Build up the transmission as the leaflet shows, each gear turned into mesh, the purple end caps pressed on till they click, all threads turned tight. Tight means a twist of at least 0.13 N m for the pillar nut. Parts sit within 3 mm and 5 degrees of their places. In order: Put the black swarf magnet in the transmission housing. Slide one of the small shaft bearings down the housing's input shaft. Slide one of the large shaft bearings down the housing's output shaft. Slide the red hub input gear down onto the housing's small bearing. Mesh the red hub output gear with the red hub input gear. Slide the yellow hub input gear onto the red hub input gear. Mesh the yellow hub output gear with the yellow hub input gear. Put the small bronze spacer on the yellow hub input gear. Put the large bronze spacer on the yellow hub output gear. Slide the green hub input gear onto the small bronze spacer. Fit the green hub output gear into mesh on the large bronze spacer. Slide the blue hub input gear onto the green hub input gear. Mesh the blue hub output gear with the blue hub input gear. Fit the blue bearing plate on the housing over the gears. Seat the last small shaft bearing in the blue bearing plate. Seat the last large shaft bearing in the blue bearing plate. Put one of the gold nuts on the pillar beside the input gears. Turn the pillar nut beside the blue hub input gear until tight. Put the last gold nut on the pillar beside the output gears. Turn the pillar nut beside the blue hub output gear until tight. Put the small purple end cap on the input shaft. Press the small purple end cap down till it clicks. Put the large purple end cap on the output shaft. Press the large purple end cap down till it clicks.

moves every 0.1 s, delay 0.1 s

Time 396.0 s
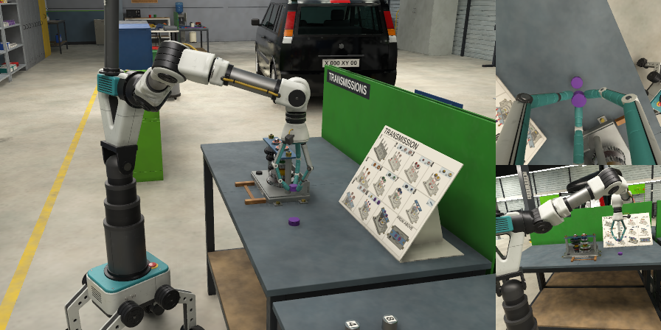C518 R536633607500600499433501574021t500483698i516509698m486509699e447539605

R492464563
R492464562
R492465563
R492466563i484493495m514490494e509490510
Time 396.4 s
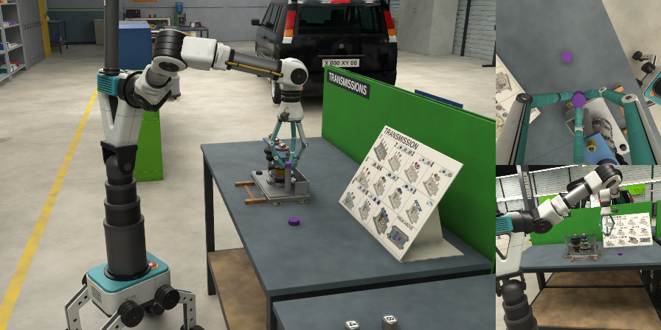C518 R534621627500600499433500574021t500483698i516509698m486509699e447532608

R491472565
R491478567
R491486569
R491491571i486491495m516491494
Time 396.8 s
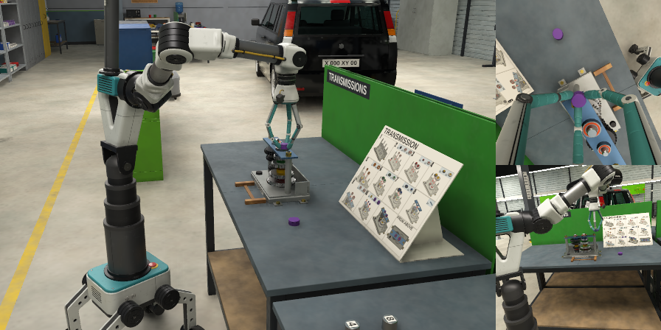C518 R532613649500600499433500574021t500483698i515510698m485508699e449527612

R491496571
R491498571
R491501567
R492503561
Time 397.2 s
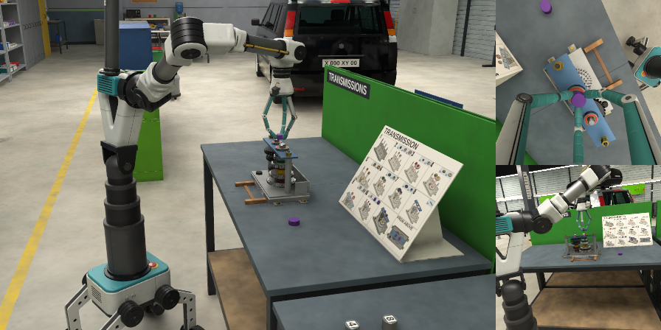C518 R530612672500600499433500574021t500483698i515509698m486508699e458524618

R493505548
R494507535
R496505520
hold
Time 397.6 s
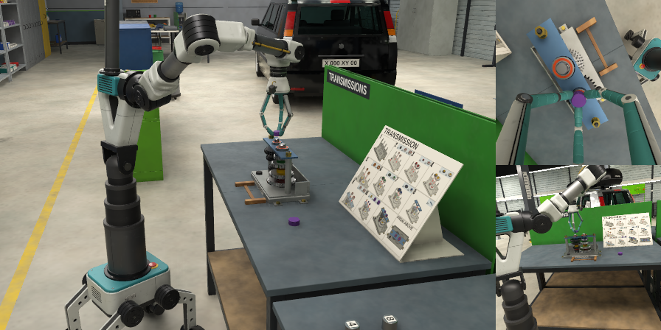C518 R528614688500600499433500574021t500483698i515509698m486508699e467523626

hold
hold
hold
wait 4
R498504499
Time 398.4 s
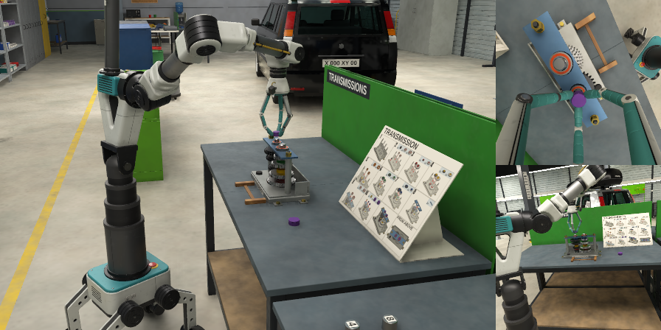C518 R528614689500600500433500574021t500483698i515509698m486508699e467523626

R498510499
R498515500
R499514500t500507498i489494496m512493495
Rt500502500i496498499m504498499
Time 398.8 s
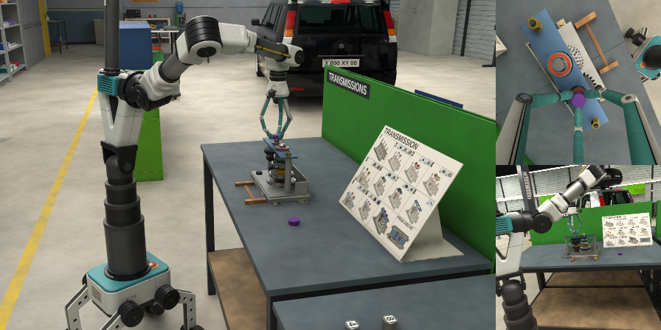C518 R528618689500600500433500574021t500483698i515509698m486508699e468524625

Rt500499500i501500500m499500500
R498498500t500499500i501501500m499501500
R498496500t500499500i501501500m499501500
R498493500
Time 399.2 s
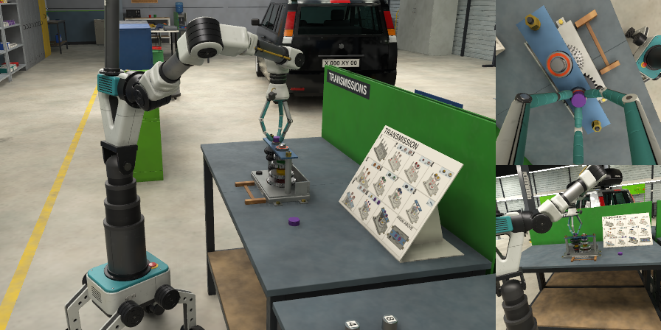C518 R528619689500600500433500574025t500481699i517510698m484509699e468525625

R498490500
R498486500
R499485501
R499488501
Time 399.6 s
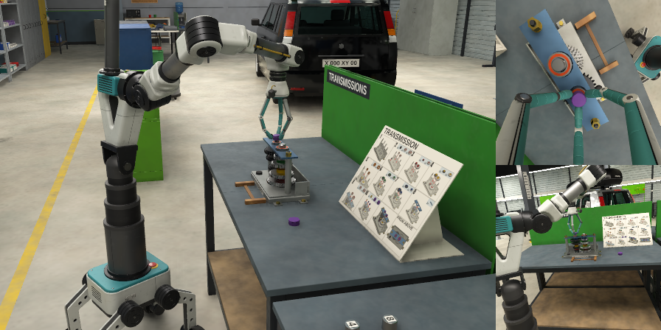C518 R528616689500600500433500574026t500481699i517510698m483510699e467524625

hold
R498496500
Rt500501501i500500501m501499501
Rt500503501i498498501m503498501
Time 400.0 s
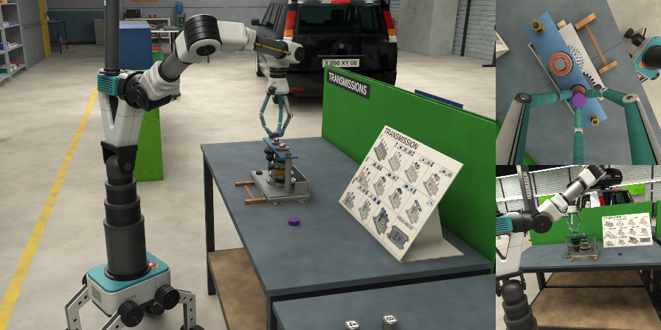C518 R528614689500600500433500574026t500481699i517510698m483510699e467523626

R499498500t500504501
Rt500501500i496498500m501499500
Rt500505498i494497498m507496497
Rt500510496i488493495m514492494
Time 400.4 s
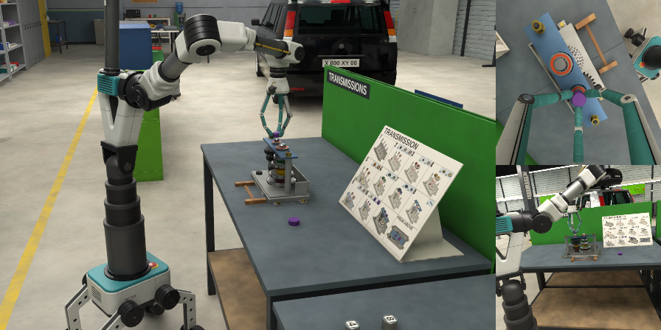C518 R528614689500600500433500574024t500482700i516510700m484509700e467523626

Rt500515495i483490493m519489492
hold
Rm517489493
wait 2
R498503500t500509497i487493496m512491496
R498508500t500507498i491495497m509493497
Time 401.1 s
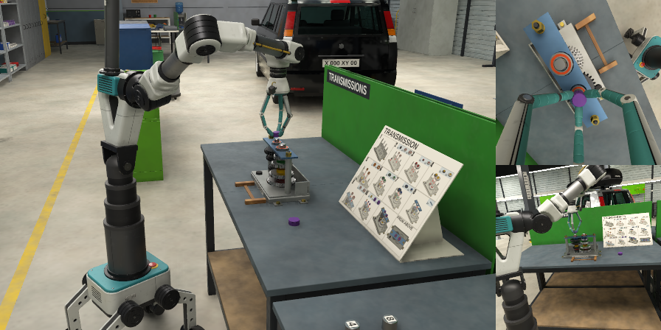C518 R528614689500600500433500574021t500484699i516509699m486509699e467523626

R498512500t500505499i493497498m507495498
R498512500t500504499i495497498m506496498
R498512501t500503499i496498498m505497498
R498511501t500502499i497498499m504497499
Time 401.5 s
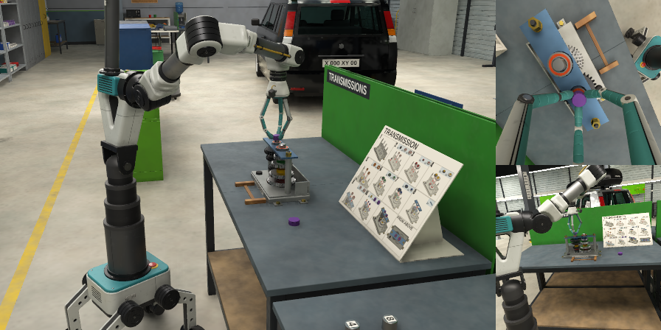C518 R528617689500600500433500574022t500483699i516510699m485509700e468524625

R498508500i498499500m503498499
hold
Rt500502500i499499500
Rm502499500
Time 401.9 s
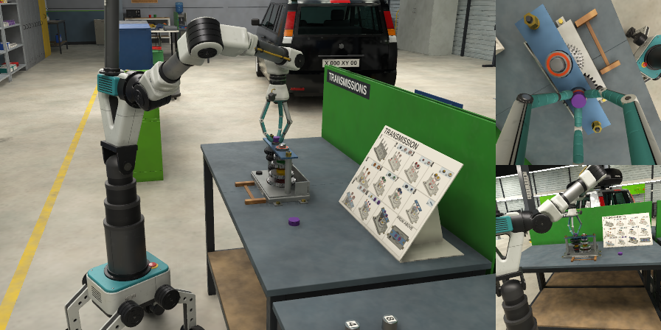C518 R528620689500600500433500574023t500482699i516510699m485509699e468525625

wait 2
R498500500t500506498i494496498m507497498
R499499500m507496498
Rt500502499i498499499m502499499
Rt500499500i501501500m499500500
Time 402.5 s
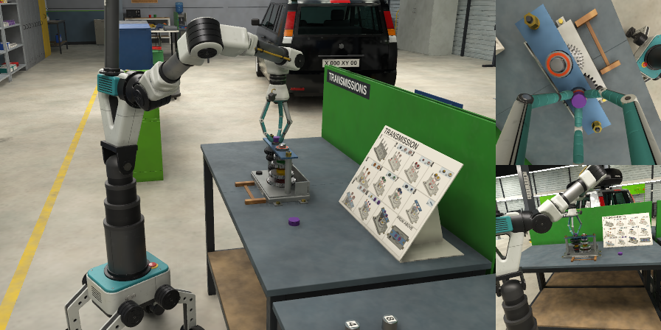C518 R528620689500600500433500574022t500483699i516510699m485509699e468525625

R498499500t500498500i502501500m498500500
Rt500497500i502501500m498501500
Rt500497500i502501500m498501500
Rt500496500i503502500m496502500
Ri502501500m497502500
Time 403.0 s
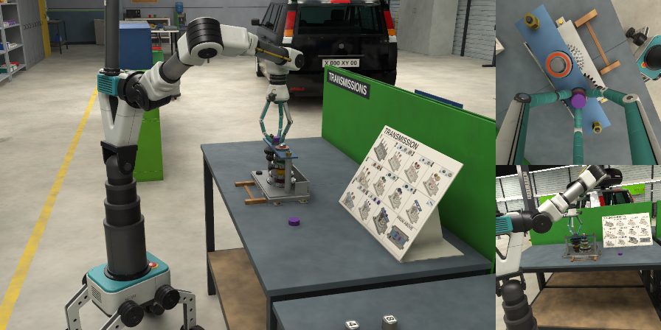C518 R528620689500600500433500574029t500479699i519511699m482510699e469525625

R498497500
R498493500
R498488500
R499483500
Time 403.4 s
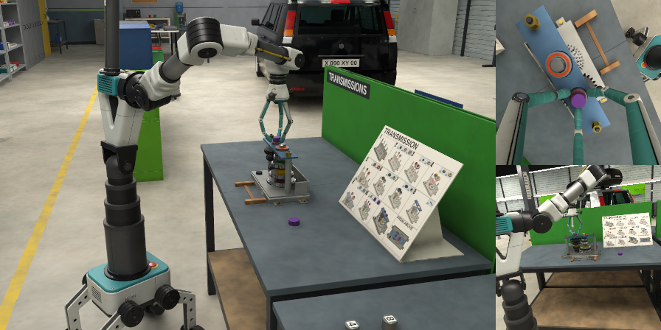C518 R528619689500600500433500574034t500477699i520512699m480512699e468525625

R499482500
R499485500
hold
hold
